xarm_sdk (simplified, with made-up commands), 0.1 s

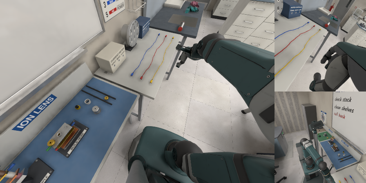R 502 143 169, 5 26 -96, 100 -7 4, 18, tips 17 24 106, 17 71 108, 6 44 74. Base. Head 23 58. Camera 4 199 547, 49 20 -85, 38 -92 0
arm.set_servo_cartesian([502.4, 142.8, 169.5, 177.8, -15.2, 86.7])
arm.set_gripper_position(163)
arm.move_thumb(16.7, 23.7, 106.2)
arm.move_index(16.8, 70.5, 107.8)
arm.move_middle(6.4, 43.7, 74.1)
base.move(0.0, 0.0, 0.0)
head.move(22.6, 58.0)

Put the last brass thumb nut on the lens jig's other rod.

arm.set_servo_cartesian([502.1, 143.8, 169.4, 177.8, -15.0, 86.6])
arm.set_gripper_position(161)
arm.move_thumb(16.6, 23.5, 106.2)
arm.move_index(16.7, 70.6, 107.7)
arm.move_middle(6.4, 43.7, 73.3)
base.move(0.0, 0.0, 6.1)
